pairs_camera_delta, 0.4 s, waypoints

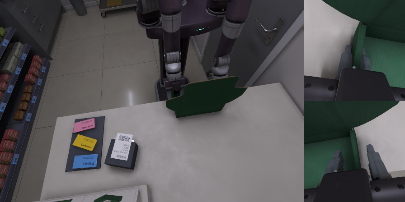R 120 0 746, 14 87 46, -99 16 0, 48. L 353 3 791, 15 88 45, -99 16 2, 13. Base. Camera 1605, -9 -49 -87

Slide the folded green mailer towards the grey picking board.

R: position x=-67 y=-69 z=+0 rotation rx=-0.1 ry=+0.2 rz=-0.1 grip=+18 | L: position x=-70 y=+38 z=-15 rotation rx=-0.6 ry=+0.2 rz=-0.1 grip=-9 | base forward=+0 left=+0 turn_left=+0.0
